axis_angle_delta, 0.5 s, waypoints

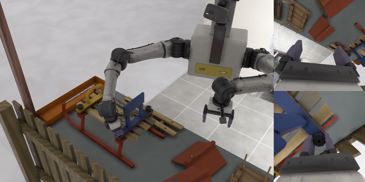R 583 -413 207, -16 23 -96, 81 58 0, 32. L 599 63 436, 0 0 -100, 0 -100 0, 94. Base. Camera 1547 32 1298, -74 -26 -62, -32 95 -2

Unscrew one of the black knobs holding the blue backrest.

right position: 0.2 0.5 0.0; rotation: -0.01 0.00 1.00 60.7; gripper: 2.3
left position: 0.0 0.0 0.0
base: 0.0 0.0 0.0
